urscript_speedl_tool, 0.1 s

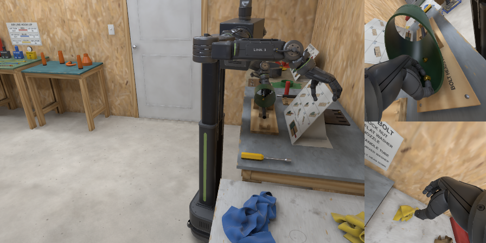R 488 343 877, 19 98 -9, 88 -21 -43, 45, tips 12 11 105, 18 67 105, 3 68 105, -11 68 102, -23 70 92. L 539 657 1724, 0 100 0, -6 0 100, 8, tips 16 -24 90, 15 -54 92, 5 -36 60, -8 -33 53, -18 -34 47. Base. Camera 1595, -1 43 90, 100 3 0

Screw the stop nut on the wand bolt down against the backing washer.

speedl(in_tool([-0.006, -0.001, 0.002, 0.00, 0.00, 0.00]), a=5) # right
rq_move(114) # right
set_thumb([0.000, 0.000, 0.000]) # right
set_index([0.000, 0.000, 0.000]) # right
set_middle([0.000, 0.000, 0.000]) # right
set_ring([0.000, 0.000, 0.000]) # right
set_little([0.000, 0.000, 0.000]) # right
speedl(in_tool([0.013, 0.000, -0.005, 0.01, 0.01, -0.10]), a=5) # left
rq_move(249) # left
set_thumb([0.002, -0.012, 0.000]) # left
set_index([0.000, 0.000, 0.000]) # left
set_middle([0.000, 0.000, 0.000]) # left
set_ring([0.000, 0.000, 0.000]) # left
set_little([0.000, 0.000, 0.000]) # left
set_base([0.000, 0.000, 0.00])
